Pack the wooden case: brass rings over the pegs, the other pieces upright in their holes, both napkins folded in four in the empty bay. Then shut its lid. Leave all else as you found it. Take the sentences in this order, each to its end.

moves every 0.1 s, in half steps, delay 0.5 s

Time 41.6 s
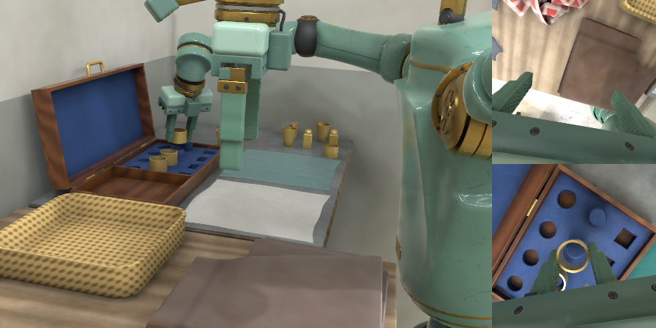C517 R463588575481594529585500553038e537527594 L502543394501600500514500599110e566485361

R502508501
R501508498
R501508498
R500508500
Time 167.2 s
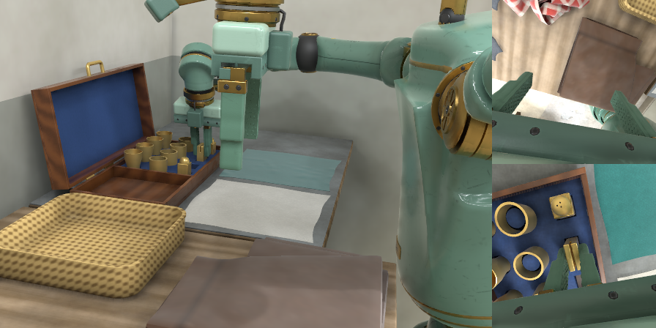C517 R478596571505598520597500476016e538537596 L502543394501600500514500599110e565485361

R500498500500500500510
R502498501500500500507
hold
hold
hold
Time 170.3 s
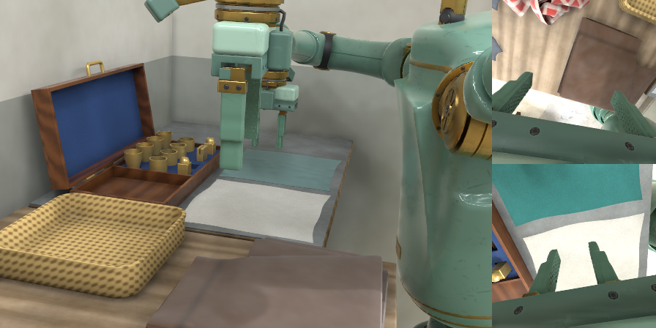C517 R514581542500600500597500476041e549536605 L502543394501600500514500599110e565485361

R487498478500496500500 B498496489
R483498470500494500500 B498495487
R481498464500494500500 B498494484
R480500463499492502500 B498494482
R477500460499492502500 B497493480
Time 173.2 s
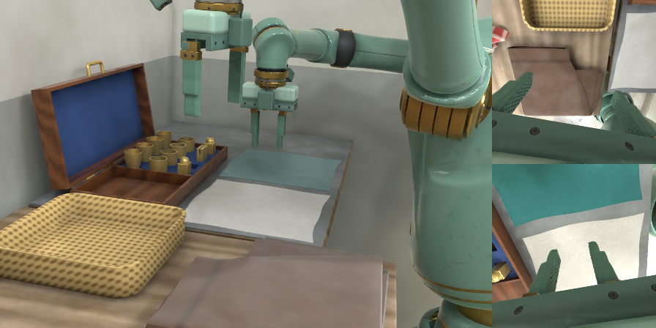C517 R514581542501600500597500476041e558533599 L492543447501600499544500590110e542485396

E558513
E593520
E622526
E638530
E639530
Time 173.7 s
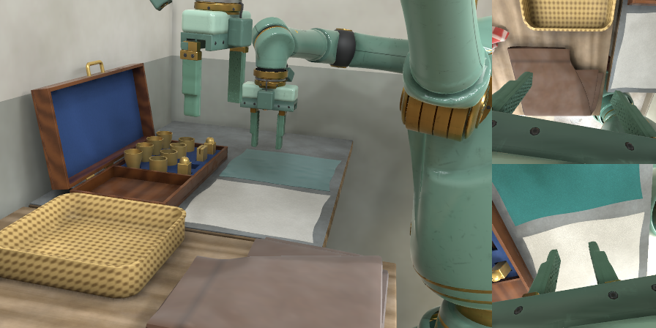C517 R514581541500600500597500476041e558533599 L492543447501600500544500590110e542485396

E624527
E596521
E559513
hold
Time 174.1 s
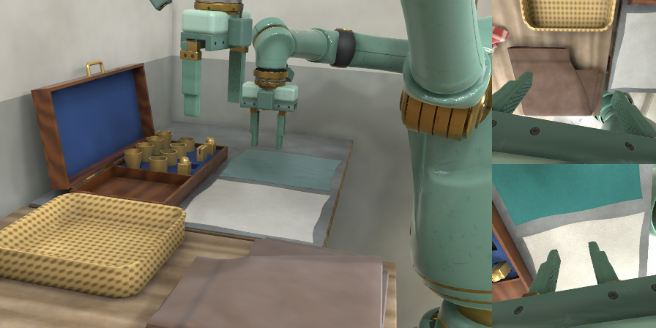C517 R514581541500600500597500476041e558533599 L492543447501600500544500590110e542485396

hold
hold
hold
hold
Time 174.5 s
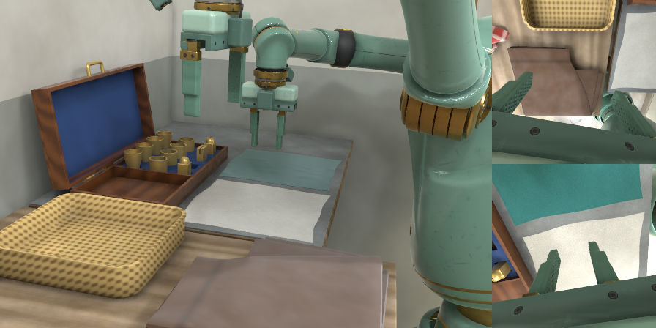C517 R514581541500600500597500476041e558533599 L492543447501600500544500590110e542485396

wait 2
L501500498
L502504491502500499500
L501508481506498500500
L501514473508498500500
L503520468510500499500
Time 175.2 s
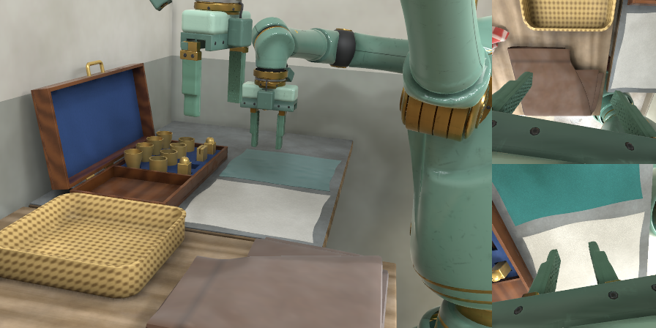C517 R514581542500600500597500476041e558533599 L492543447501600500544500590110e542485396

L505530467513502496500
L504540472515502496500
L507548479517506495500
L508556491519512495500e499580461
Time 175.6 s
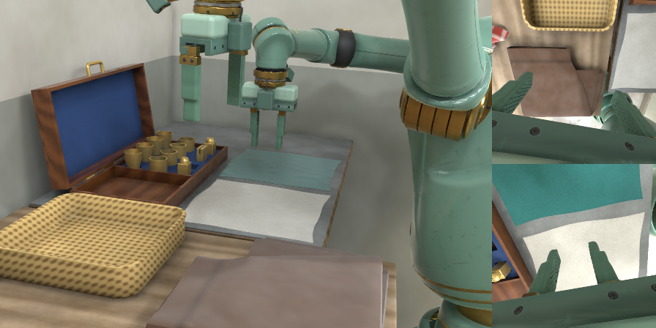C517 R514581542500600500597500476041e558533599 L492545444501600503543497590110e543489392

L509564508521518494500e486594466
L510568526522524496500e473600479
L511566547520530496500e464598490
L512562565516538498500e446592507
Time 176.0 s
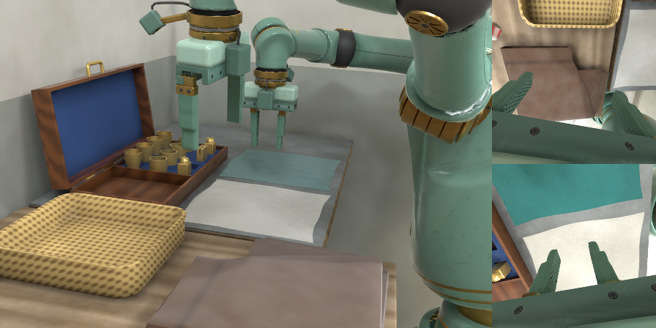C517 R514581541500600500597500476041e558533599 L493553438504599515545485588110e545501383

L513556582515544500500e433584521
L516548593512548505500e426576533
L520536598509552508500e422556547
L522524598503556512500e422534555
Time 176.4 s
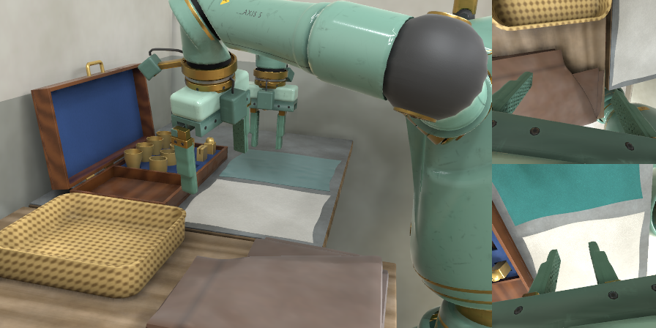C517 R514581541500600500597500476041e558533599 L495566443511595529558470576110e540521378

L521518596499558517500e419516567
L523514587495556518500e425500571
L520506571491552519500e434486569
L516502558490550522500e444472568
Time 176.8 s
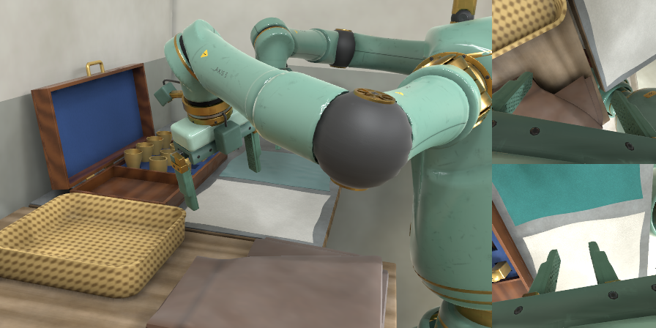C517 R514581542500600500597500476041e558533599 L498577461520593531580466549110e526537384

L513500546488544522500e455466561
L510498535487538520500e465460558
L507498525487532520500e473462551
L503498518488526518500e480466541
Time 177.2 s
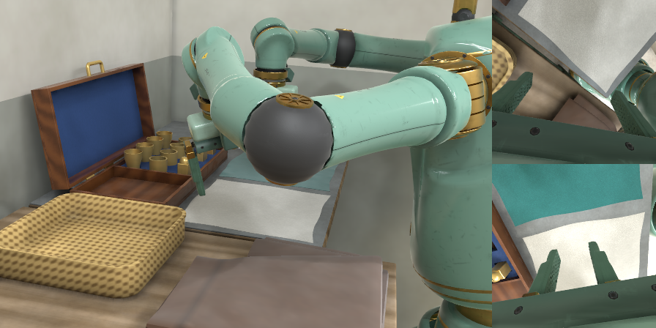C517 R514581542501600500597500476041e558533599 L502580479519596520597478513110e510538399

L501498512489520513500e486472531
L500496506493512510500e492478523
L501496502495506505500
hold
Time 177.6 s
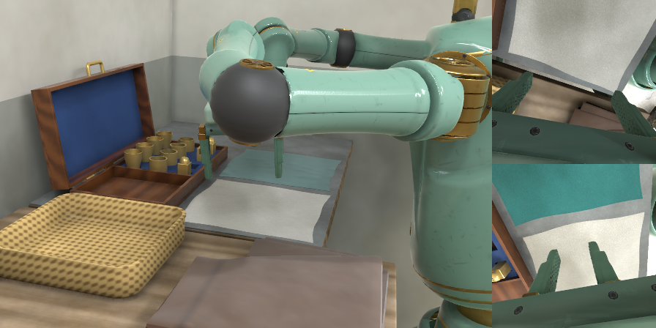C517 R514581542501600500597500476041e558533599 L504580486507600506599494486110e502530411

L500500500
hold
hold
hold
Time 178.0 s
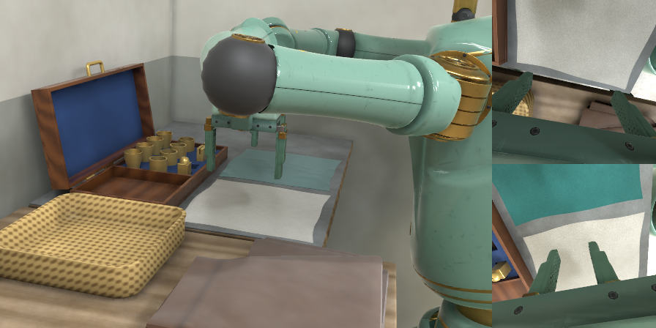C517 R514581542500600500597500476041e558533599 L504579488500600500597500476110e500526416

hold
L502498499
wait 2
R502500499 L502500499500500500490
R503508497 L502508499
R505518495 L504518501501500502472
R506528492 L504530501
R508536491 L506540500500502500480
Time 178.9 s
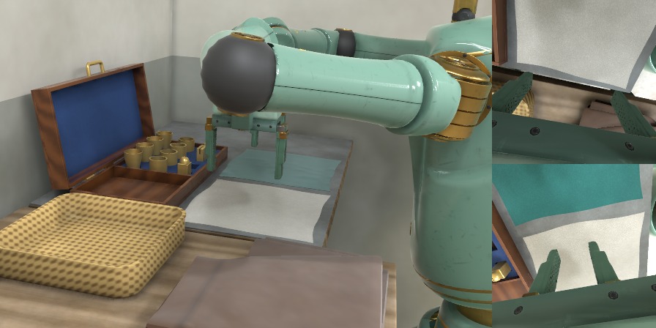C517 R514581542500600500597500476041e558533599 L504580488500600500597500476110e500526416

R510542491 L506546500
R509544489 L506548500500500500482
R509546489 L504550501
R508546491 L504548501
